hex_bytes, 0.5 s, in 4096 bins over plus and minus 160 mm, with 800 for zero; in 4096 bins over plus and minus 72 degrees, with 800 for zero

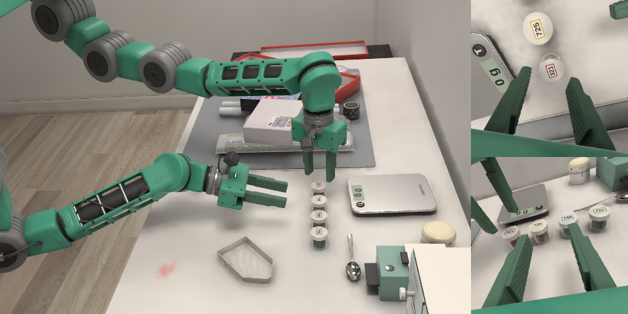R 39 667 931, 96 26 -12, -12 0 -99, 46. L 121 672 1001, 0 100 0, -78 0 63, 45. Camera 1474, -5 52 86, 99 10 0

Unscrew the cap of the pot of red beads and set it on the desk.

8008008008008008008E680981789C80080080F91E
